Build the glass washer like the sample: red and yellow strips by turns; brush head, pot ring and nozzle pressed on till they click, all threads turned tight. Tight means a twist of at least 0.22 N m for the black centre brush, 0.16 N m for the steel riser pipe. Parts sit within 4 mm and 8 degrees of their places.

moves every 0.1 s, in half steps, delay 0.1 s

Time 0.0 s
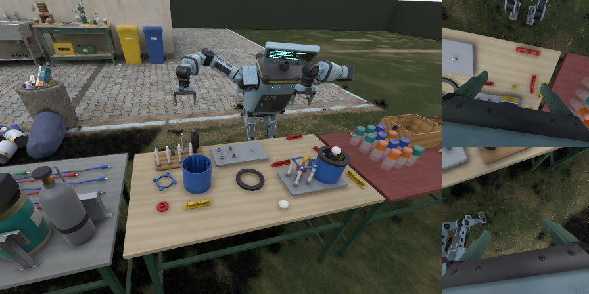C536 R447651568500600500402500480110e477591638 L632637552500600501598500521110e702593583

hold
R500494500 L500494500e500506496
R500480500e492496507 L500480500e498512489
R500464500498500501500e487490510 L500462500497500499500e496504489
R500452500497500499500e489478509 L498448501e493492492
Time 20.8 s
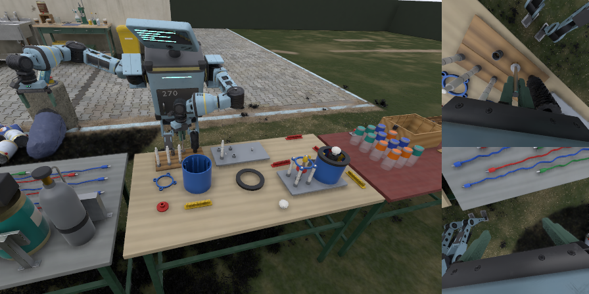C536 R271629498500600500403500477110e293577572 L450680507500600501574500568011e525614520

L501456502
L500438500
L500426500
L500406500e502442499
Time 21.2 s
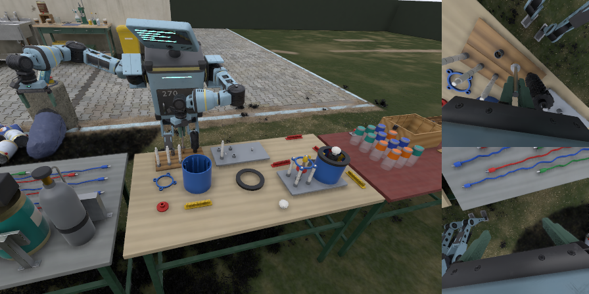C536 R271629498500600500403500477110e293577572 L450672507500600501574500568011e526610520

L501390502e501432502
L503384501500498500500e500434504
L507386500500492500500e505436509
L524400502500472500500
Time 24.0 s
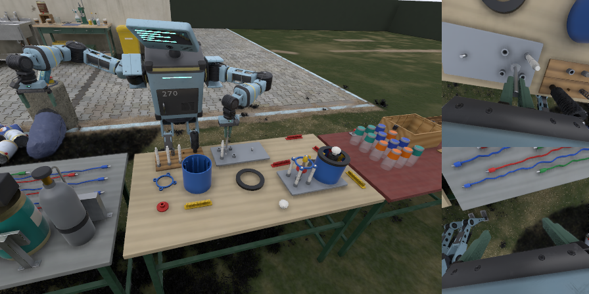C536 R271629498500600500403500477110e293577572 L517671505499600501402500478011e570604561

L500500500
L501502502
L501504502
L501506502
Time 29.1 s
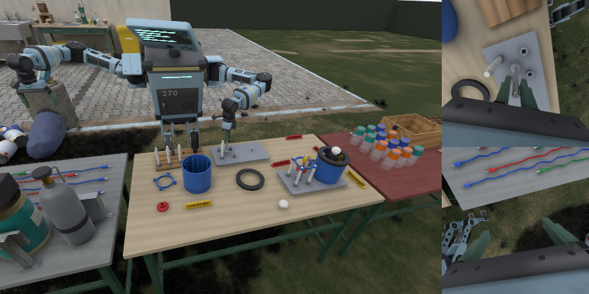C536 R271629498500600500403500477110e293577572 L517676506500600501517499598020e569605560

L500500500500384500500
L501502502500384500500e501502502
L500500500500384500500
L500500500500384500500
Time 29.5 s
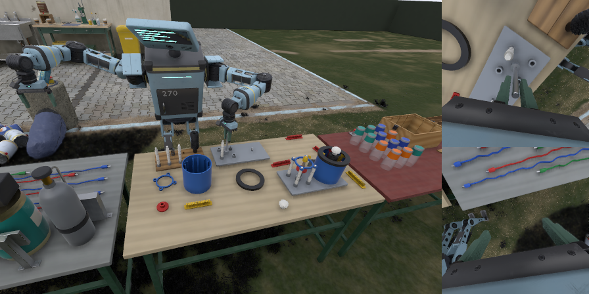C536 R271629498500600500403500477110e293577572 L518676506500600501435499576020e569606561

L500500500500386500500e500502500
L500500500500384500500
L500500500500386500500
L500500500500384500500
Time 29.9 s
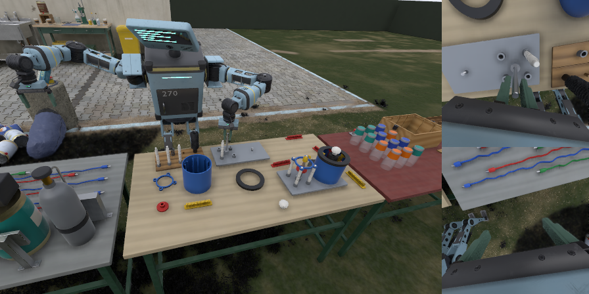C536 R271629498500600500403500477110e293577572 L517676506500600501400500499020e570606561

L500500500499384498500e499500498
L500500500500384500500
L500500500500386500500
L500502500502384499500e499502498
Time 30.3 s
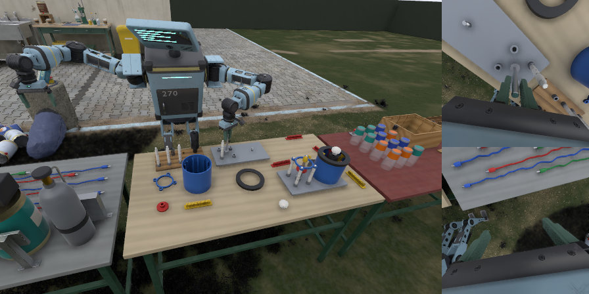C536 R271629498500600500403500477110e293577572 L517676506500600501437501423020e570607561

L500500500500384500500
L499498498500386500500
L500500500500388500500e500502500
L500500500500424500500
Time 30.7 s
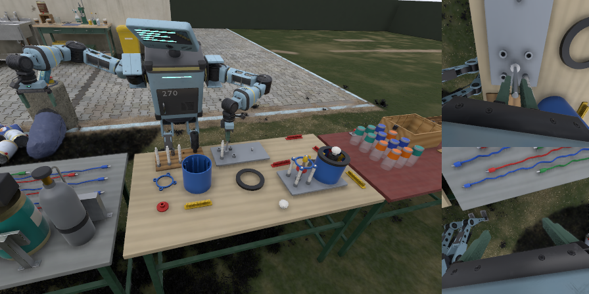C536 R271629498500600500403500477110e293577572 L517676506500600501519501402020e570608561

L500500500500470500500
hold
hold
L500500500500550500480
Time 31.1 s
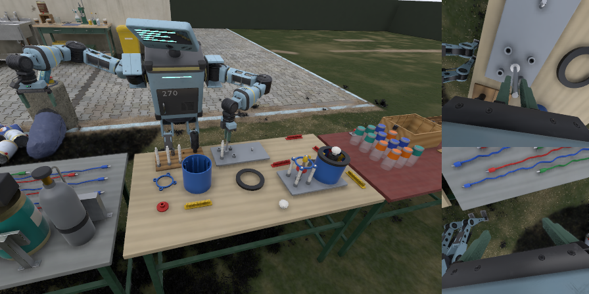C536 R271629498500600500403500477110e293577572 L517676506500600501541501409020e570608561

L500500500500598500500
L500500500500614500500e500494500
L500500500500616500500
L500500500500616500500
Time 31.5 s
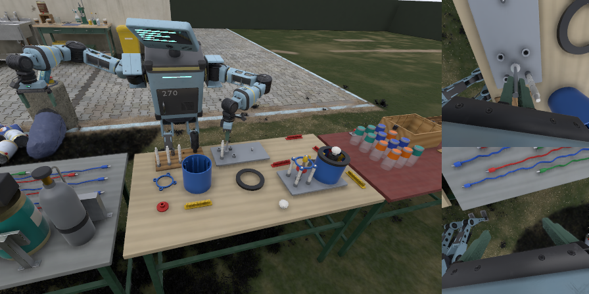C536 R271629498500600500403500477110e293577572 L517676506500600501474501403011e569608561

L500500500500616500500e498496497
L500500500500616500500
L500500500500614500500
L500500500500616500500e499492498
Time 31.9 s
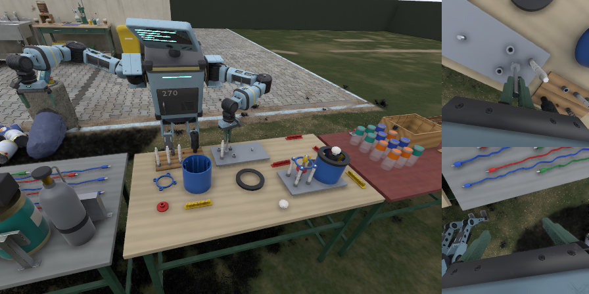C536 R271629498500600500403500477110e293577572 L517676506500600501409501458011e569607561

L500500500500616500500
L499500498500616500500
L499500498500616500500
L499500498500616500500e502494499
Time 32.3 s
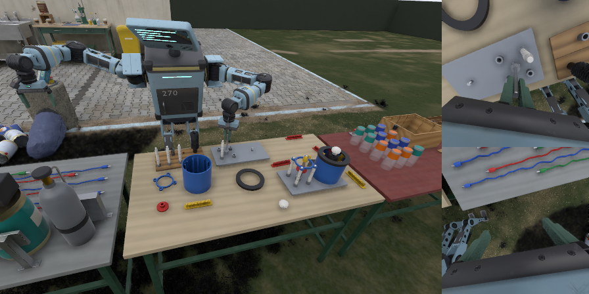C536 R271629498500600500403500477110e293577572 L517676506500600501410500543011e569606561

L499500498500616500500
L500500500500616500500
L500500500500616500500e500494500
L499500498500616500500
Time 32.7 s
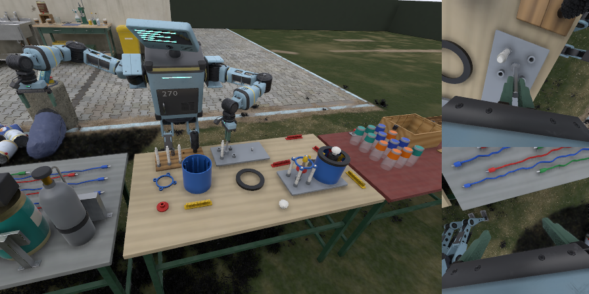C536 R271629498500600500403500477110e293577572 L518676506500600501475499597011e570606561

L499500498500616500500
L500500500500614500500e499494498
L500500500500616500500
L500500500500616500500
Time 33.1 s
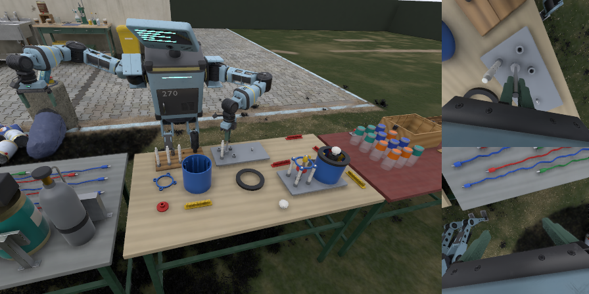C536 R271629498500600500403500477110e293577572 L518676506500600501559499581011e569605560

L500500500500616500500e499496498
L500500500500614500500
L500500500500616500500
L500500500500616500500e499494498
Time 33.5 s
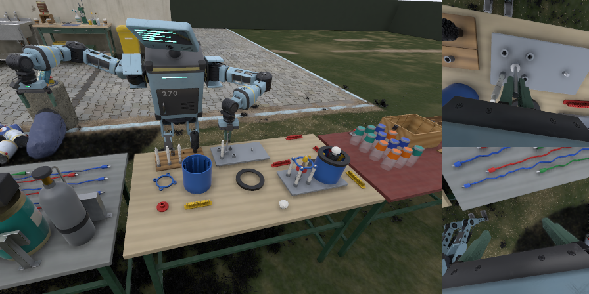C536 R271629498500600500403500477110e293577572 L518677506500600501600500507011e569604560

L500500500500608500500
L500500500500566500500
L500500500500522500500
L500500500500504500500
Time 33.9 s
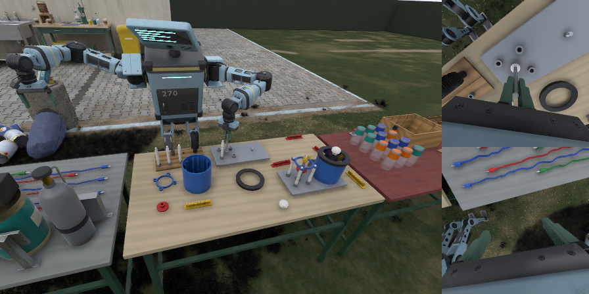C536 R271629498500600500403500477110e293577572 L517677506500600501585500447011e569603560

hold
L500500500500492500510
L500500500500452500509
L500500500500408500500e500500500
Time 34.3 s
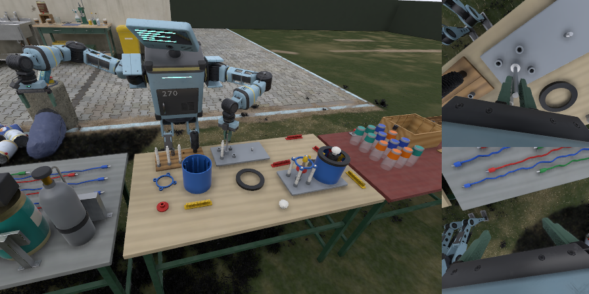C536 R271629498500600500403500477110e293577572 L517677506500600501588500453021e569603560

L500500500500388500500
L500500500500384500500
L500502500500384500500e501502502
L500500500500386500500
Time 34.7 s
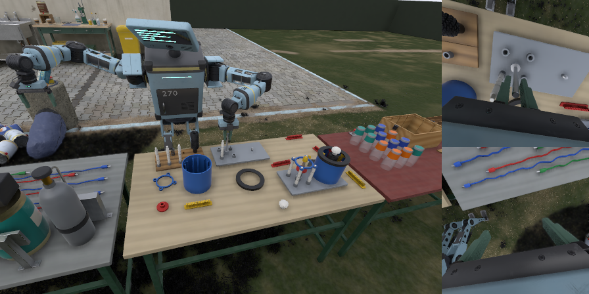C536 R271629498500600500403500477110e293577572 L517677506500600501594499534020e569604560

L500498500500386500500
L500502500500384500500e501502502
L500500500500386500500
L500500500500384500500
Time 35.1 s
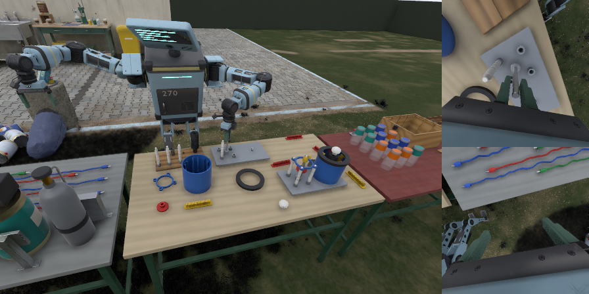C536 R271629498500600500403500477110e293577572 L517677506500600501535499594020e569605560

L500500500500384500500
L500500500500384500500e500500500
L500500500500386500500
L500500500500384500500
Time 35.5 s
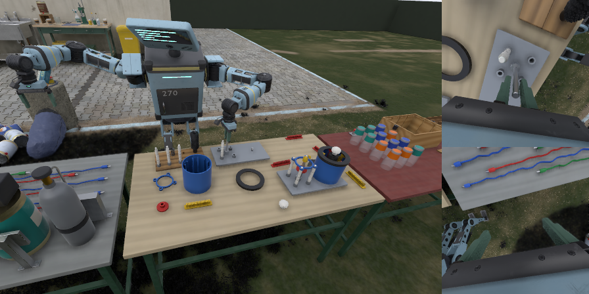C536 R271629498500600500403500477110e293577572 L517677506500600501450499587020e569606560

L500500500500384500500e501502502
L500500500499386498500
L500500500500386500500
L500500500500386500500e500502500
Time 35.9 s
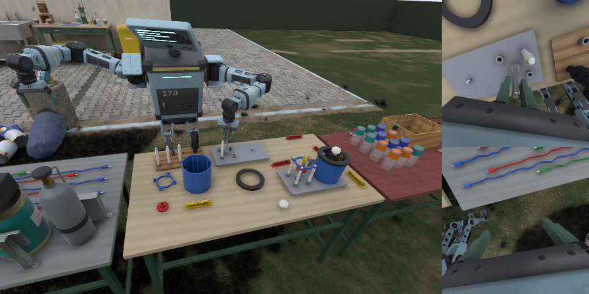C536 R271629498500600500403500477110e293577572 L517677506500600501401500517020e569606561

L500500500500384500500
L500500500500386500500
L500500500500386500500e500502500
L500500500500384500500
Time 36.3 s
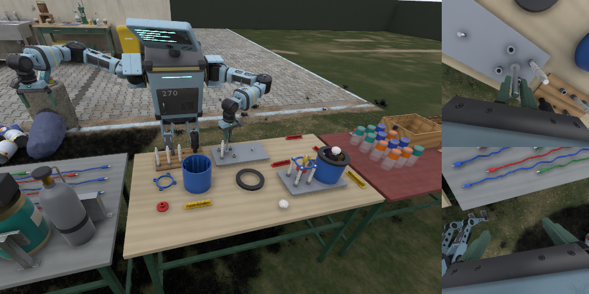C536 R271629498500600500403500477110e293577572 L518677506500600501423501436020e570607561

L500500500500384500500
L500500500500384500500e500502500
L500500500500386500500
L500500500500394500500
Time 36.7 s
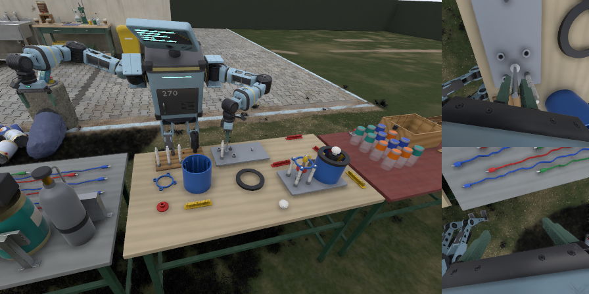C536 R271629498500600500403500477110e293577572 L517677506500600501501501400020e570608561

L500500500500434500500
L500500500500478500500
L500500500500496500500
hold
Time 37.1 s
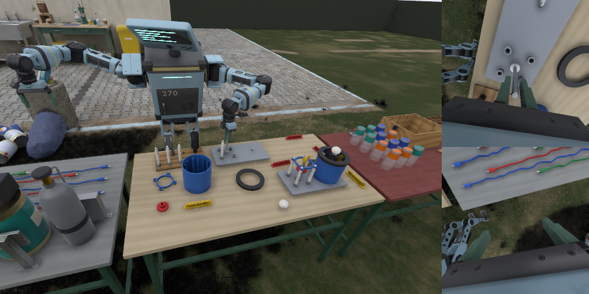C536 R271629498500600500403500477110e293577572 L518677506500600501540501409020e570609561

hold
L500500500500550500480
L500500500500598500500e499492498
L500500500500612500500
L500500500500614500500
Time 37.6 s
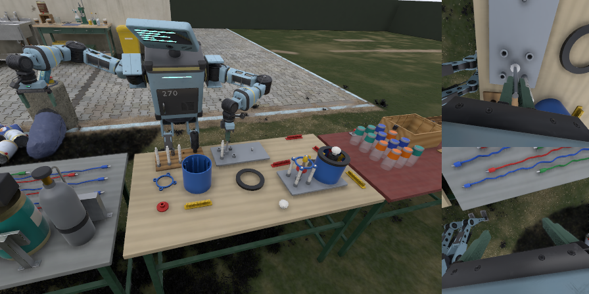C536 R271629498500600500403500477110e293577572 L517677506500600501505501400012e570608561

L500500500500616500500e498494497
L500500500500616500500
L500500500500616500500
L500500500500616500500e499494498
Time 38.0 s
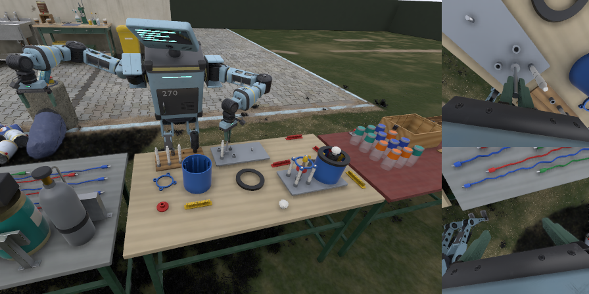C536 R271629498500600500403500477110e293577572 L517677506500600501427501432011e569607561

L500500500500614500500
L500500500500616500500
L500500500500616500500
L500500500500616500500e502492499
